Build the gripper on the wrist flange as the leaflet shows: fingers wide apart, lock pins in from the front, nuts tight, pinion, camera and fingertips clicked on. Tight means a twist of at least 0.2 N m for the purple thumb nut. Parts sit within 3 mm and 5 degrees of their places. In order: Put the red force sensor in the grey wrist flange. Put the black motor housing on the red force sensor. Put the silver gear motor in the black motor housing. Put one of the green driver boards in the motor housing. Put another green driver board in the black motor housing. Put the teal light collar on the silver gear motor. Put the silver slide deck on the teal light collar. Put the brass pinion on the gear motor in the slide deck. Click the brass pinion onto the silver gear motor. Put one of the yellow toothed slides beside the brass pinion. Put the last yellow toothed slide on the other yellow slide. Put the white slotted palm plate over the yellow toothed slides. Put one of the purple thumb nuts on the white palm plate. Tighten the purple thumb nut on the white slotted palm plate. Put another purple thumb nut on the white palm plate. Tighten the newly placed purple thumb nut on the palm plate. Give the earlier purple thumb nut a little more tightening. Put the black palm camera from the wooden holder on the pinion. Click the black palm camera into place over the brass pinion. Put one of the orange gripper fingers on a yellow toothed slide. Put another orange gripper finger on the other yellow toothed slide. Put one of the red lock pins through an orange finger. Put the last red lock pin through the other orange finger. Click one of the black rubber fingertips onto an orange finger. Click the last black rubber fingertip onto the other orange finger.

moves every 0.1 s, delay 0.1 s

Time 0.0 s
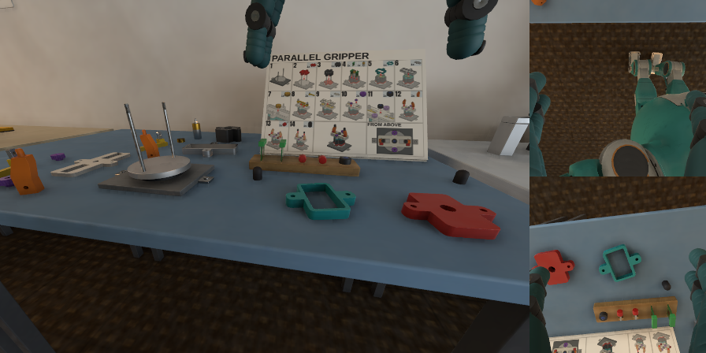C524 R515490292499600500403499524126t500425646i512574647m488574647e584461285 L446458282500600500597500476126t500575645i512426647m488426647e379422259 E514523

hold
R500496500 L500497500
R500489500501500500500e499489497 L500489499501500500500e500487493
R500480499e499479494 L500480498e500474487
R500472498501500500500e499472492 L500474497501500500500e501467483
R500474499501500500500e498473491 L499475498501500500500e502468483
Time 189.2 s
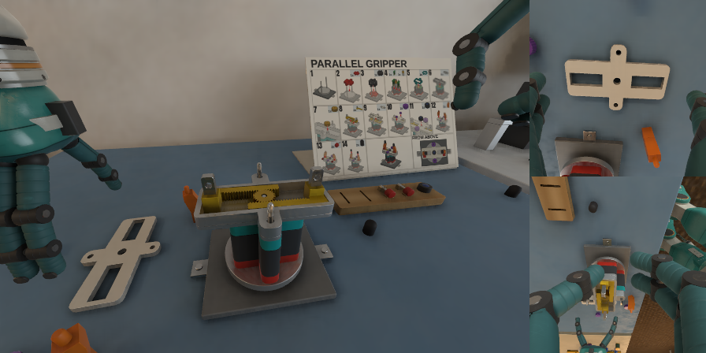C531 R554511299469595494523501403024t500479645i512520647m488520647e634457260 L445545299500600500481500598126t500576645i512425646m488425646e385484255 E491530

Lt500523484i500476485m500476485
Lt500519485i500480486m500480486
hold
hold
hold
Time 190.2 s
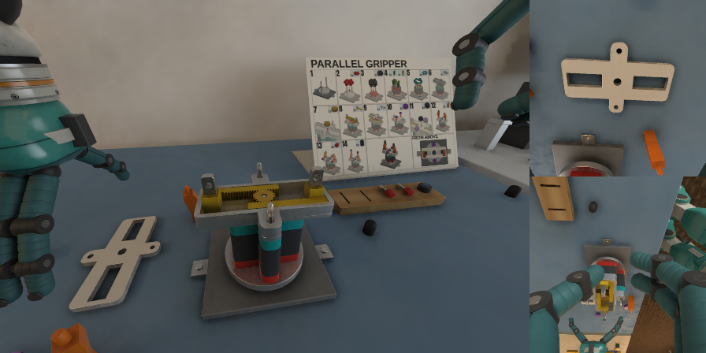C531 R554511299469595494523501403024t500479645i512520647m488520647e634457260 L447550300500600500481500598126t500598629i512404633m488407634e386488256 E491530

L506524501t500496504m500502501
L505523501t500498501i500501500m500501500
L503520501t500497502i500503502m500503502
L501516500t500499500i500499500m500499500
L501512500t500497502i500502501m500502501
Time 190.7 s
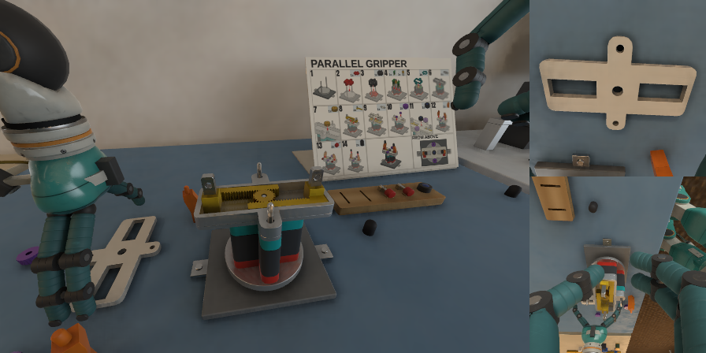C531 R554511299469595494523501403024t500479645i512520647m488520647e634457260 L449562300500600500481500598126t500593633i512408635m488409635e389494257 E491530

L500509500t500495504i500504502m500504502
Lt500493504i500506503m500506503
Lt500495503
L500500500t500500501i500501502m500500501
Lt500494505i500508506m500507506
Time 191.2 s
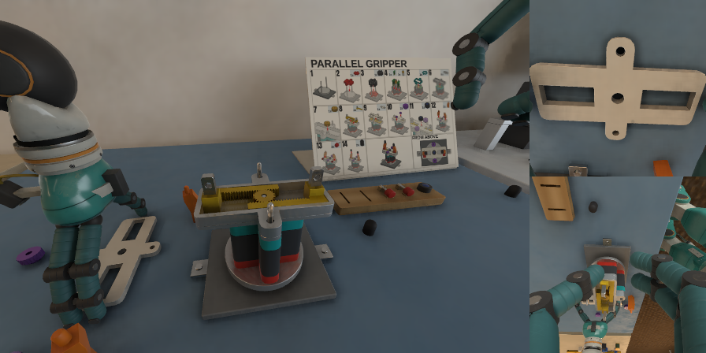C531 R554511299469595494523501403024t500479645i512520647m488520647e634457260 L449564300500600500481500598126t500587637i512413638m488414638e389495257 E491530

Lt500493506i500509507m500508506
Lt500489507i500512507m500511507
Lt500492504i500511505m500511505
Lt500498500i500502500m500502500
Lt500495502i500504501m500503501
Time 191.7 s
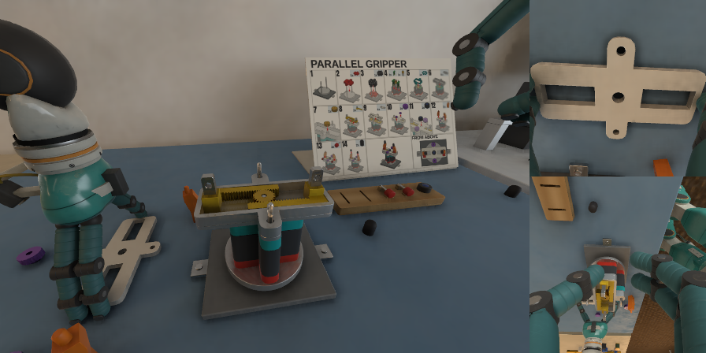C531 R554511299469595494523501403024t500479645i512520647m488520647e634457260 L449564300501600500481500598126t500583641i512419643m488419643e389495257 E491530

Lt500492503i500506502m500505502
Lt500492504i500507503m500506503
hold
Lm500507503
L500499500
L500497500
L500493500e499492502
L500488500e498490502
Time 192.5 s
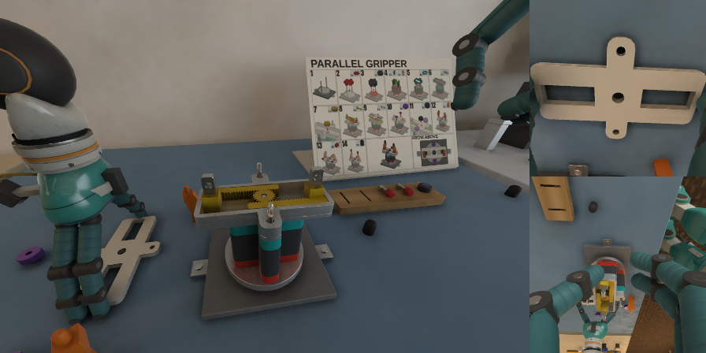C531 R554511299469595494523501403024t500479645i512520647m488520647e634457260 L449563300500600500481500598126t500582641i512419642m488419642e389494257 E491530

R500500500 L500484500
L500483500
L500482501
L500484501
L500490500
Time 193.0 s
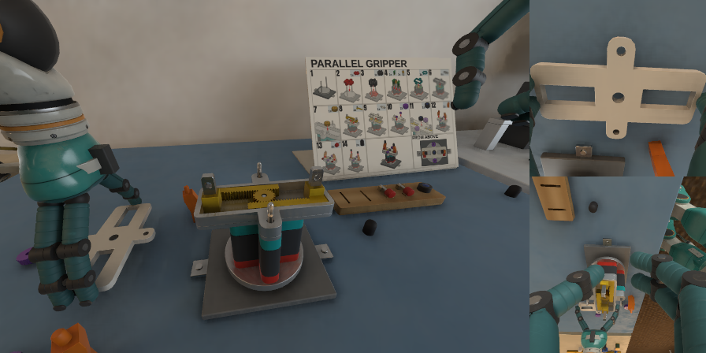C531 R554511299469595494523501403024t500479645i512520647m488520647e634457260 L449555300500600500481500598126t500582641i512419642m488419642e388489257 E491530

hold
hold
hold
L503493500500505500500
L505486500500509500500
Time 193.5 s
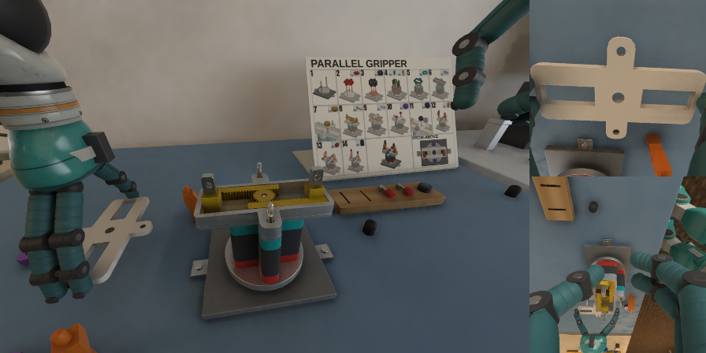C531 R554511299469595494523501403024t500479645i512520647m488520647e634457260 L449552300500600500484500599126t500582641i512419642m488419642e388488258 E491530

L508479500500513500500
L509476499500517500500
L510473499500518500500
L511473499499518500500
L512473500499518500500
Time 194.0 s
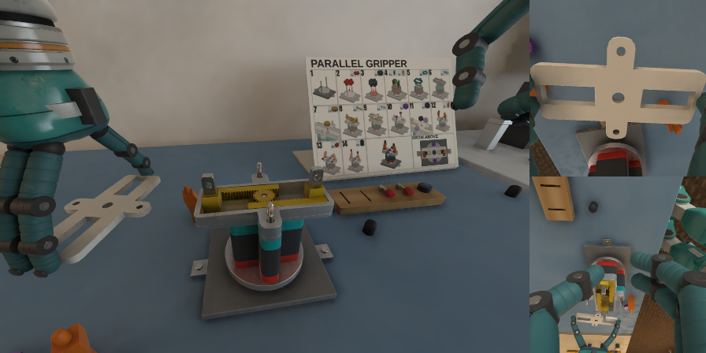C531 R554511299469595494523501403024t500479645i512520647m488520647e634457260 L454539300500600500514500599126t500582641i512419642m488419642e390482262 E491530

L512474500500518500500
L513474499500518500500
L514475499500518500500
L517477499500518500500
L519479499499518500500
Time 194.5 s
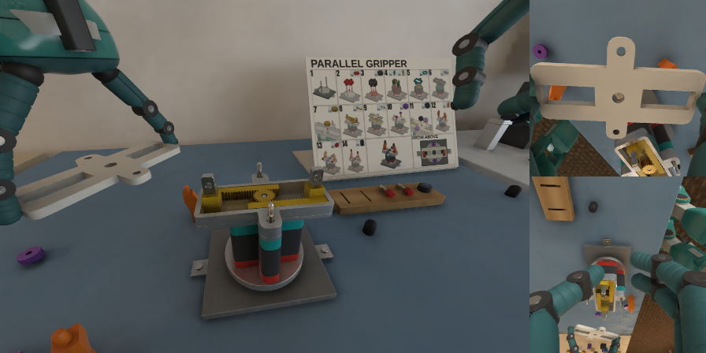C531 R554511299469595494523501403024t500479645i512520647m488520647e634457260 L462525299500600500547500588126t500582641i512419642m488419642e395475267 E491530

L521481499499518500500
L523484499500517500500
L526489499500518499500
L528494499500518499500
L529498499500518500500
